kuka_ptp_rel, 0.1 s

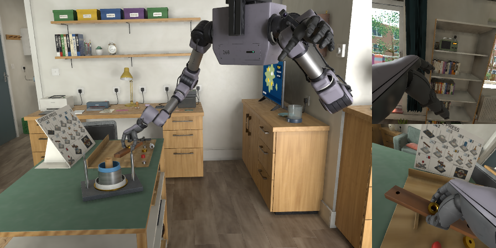R joints -34 36 89 -15 -40 112, 274 -563 77, 26 8 -96, 31 -95 0, 30, tips 14 24 124, 22 69 125, 5 69 125, -12 42 56, -28 40 52. L joints 19 38 126 2 -74 80, 566 430 598, 79 -15 -59, -46 -78 -42, 96, tips 15 12 123, 26 -105 124, 5 -106 125, -16 -106 122, -40 -102 103. Torso joints 803. Base. Camera 1346 712 607, -75 -61 -24, -63 78 -2

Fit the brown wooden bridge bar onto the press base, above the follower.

R: PTP_REL {A1 -0.35, A2 0.35, A3 0.00, A4 0.01, A5 0.13, A6 0.35}
R: GRIP(15.1)
L: PTP_REL {A1 -0.28, A2 -0.11, A3 0.24, A4 -0.13, A5 -0.11, A6 0.10}
SET_base({forward 24.0, left 14.1, turn_left -0.73})
